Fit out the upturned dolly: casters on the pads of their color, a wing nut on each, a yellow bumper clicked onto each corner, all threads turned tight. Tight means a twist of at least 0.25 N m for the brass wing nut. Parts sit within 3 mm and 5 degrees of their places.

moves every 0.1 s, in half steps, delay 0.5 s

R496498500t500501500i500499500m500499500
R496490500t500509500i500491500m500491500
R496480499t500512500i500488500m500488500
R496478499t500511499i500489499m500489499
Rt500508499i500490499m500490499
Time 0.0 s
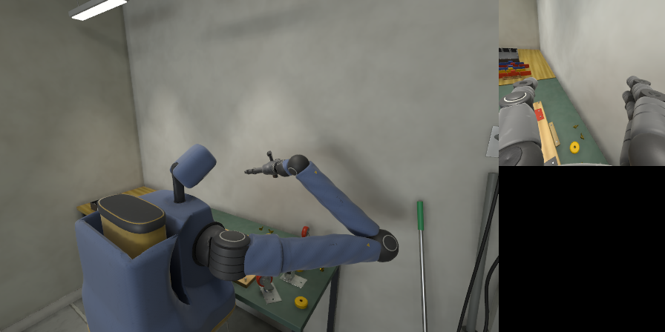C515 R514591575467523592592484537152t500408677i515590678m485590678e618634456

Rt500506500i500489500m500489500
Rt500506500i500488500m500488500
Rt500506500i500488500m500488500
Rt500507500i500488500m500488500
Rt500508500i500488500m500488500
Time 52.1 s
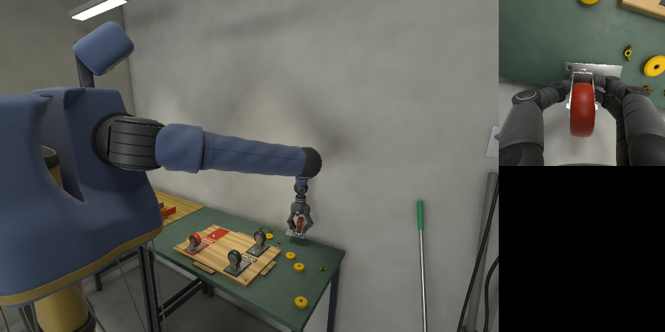C515 R564682578505599514408499538030t500474675i515526677m485526677e549557465

R368494517534460472500e501532464
R367498519521462472500e494522504
R364500527510462472500e487514540
R367500525497462473500e480510565
R369496526486462475500e473490597
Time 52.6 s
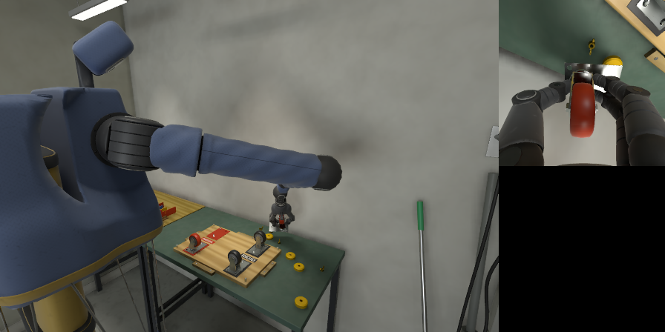C515 R536677583512585551401510507030t500474675i515526677m485526677e556561441

R369496524475462480500e461478624
R380494524465464485500e447468643
R391494524457466490500e436462651
R397492524453468493500
R400494523452468497500
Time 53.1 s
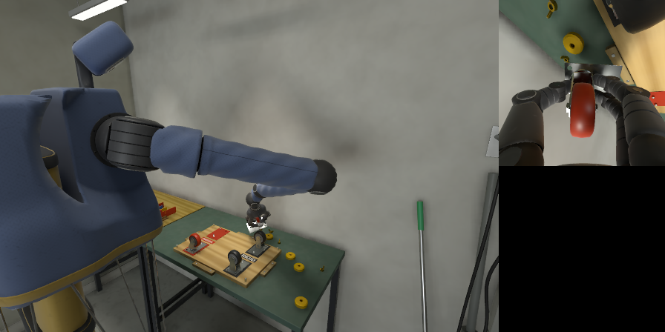C515 R502677588512580559409533474030t500474675i515526677m485526677e551563454

R398498522451468499500
R395504523455468500500
R397514524459472502500
R410534518469480503500
R424552515480486503500
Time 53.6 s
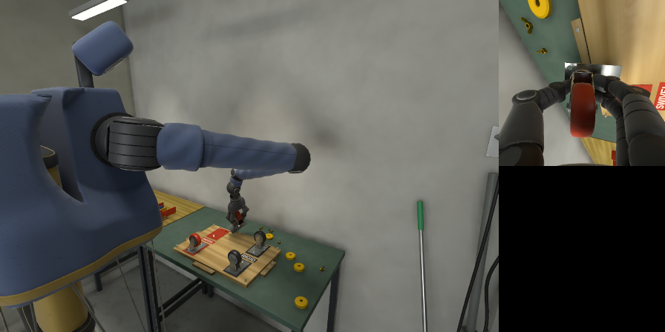C515 R474678594505595531426525437030t500474675i515526677m485526677e535555490

R459540506489494500500
R485512501
hold
hold
hold
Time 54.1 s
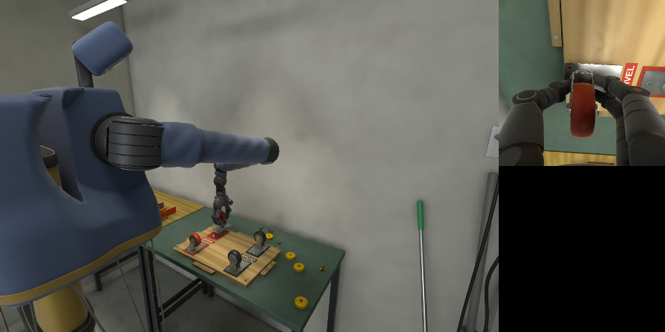C515 R449686598500600501443501418030t500474675i515526677m485526677e509558517

hold
R495498502
R497500501
hold
hold
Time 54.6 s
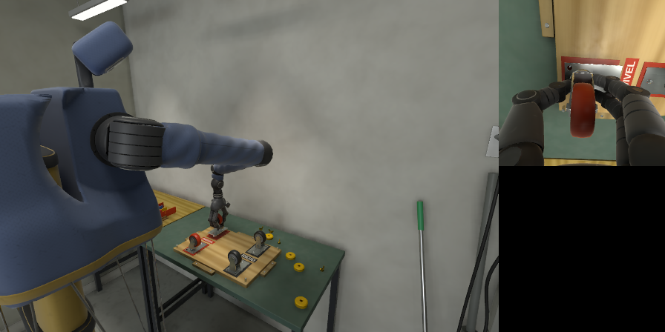C515 R448688598500600500443500418030t500474675i515526677m485526677e507559519

hold
hold
R497502503
R498510506502500501500
R499516504e496510500
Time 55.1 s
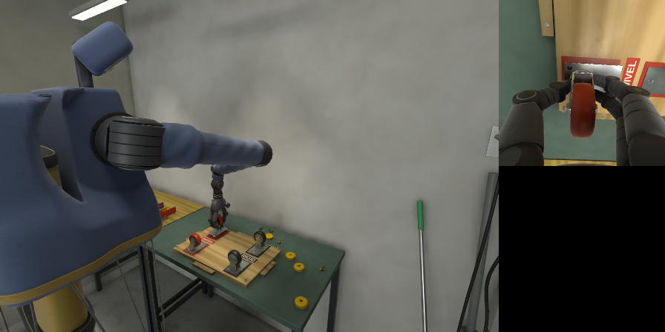C515 R448688599500600500443500418030t500474675i515526677m485526677e506559519

R500516500e492510505
R498512499e492508505
R496508499
hold
hold
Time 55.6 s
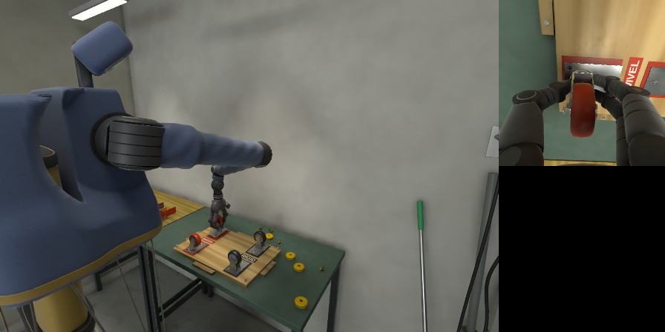C515 R448691599500600500443500418030t500474675i515526677m485526677e506561519

hold
hold
R498498499t500514495i500488497m500488497
Rt500501500i500499500m500499500
R498498499t500499500i500501500m500501500
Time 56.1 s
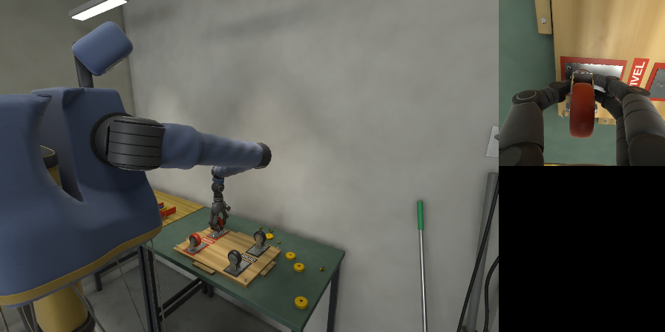C515 R448693599500600500443500418030t500474675i515526677m485526677e505561519

Rt500498500i500503500m500503500
Rt500497500i500503500m500504500
Rt500492500i500508500m500508500
Rt500491500i500508500m500508500
hold
Rt500496500i500503500
hold
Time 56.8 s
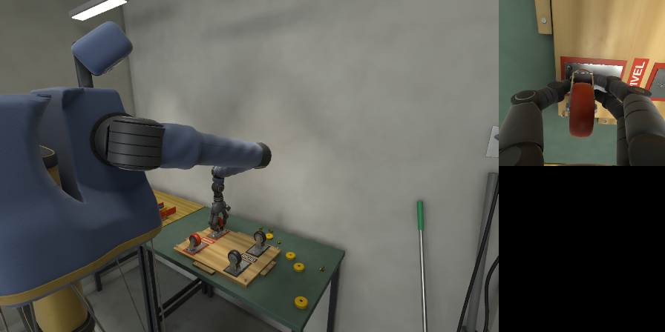C515 R448693599500600500443500418036t500470676i515529678m485530678e505562519

Ri500501500
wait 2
R498458499
R498418499t500503500i500496500m500497500
R502388501t500511500i500488500m500489500
R508388501504498500500i500488500m500489500
R538412508522492498500t500511500i500488500m500489500
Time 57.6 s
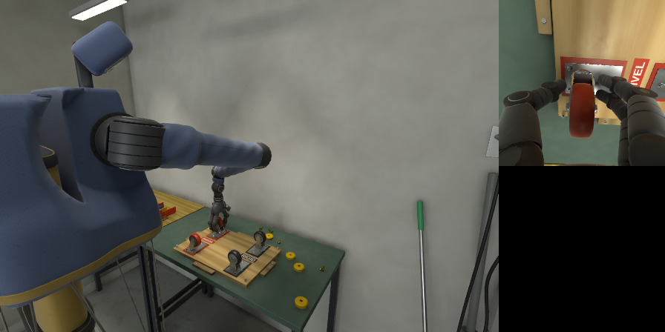C515 R448693599500600500443500418054t500461676i515538678m485538678e505562519

R568446512539486497500t500511500i500489500m500489500
R583476512553482496500t500502500i500498500m500498500
R585486512560480494500t500511496i500491497m500491497e610510370
R579496510558478492500t500504500i500497500m500496500e595520371
R584498514555478489500t500509497i500492497m500493498
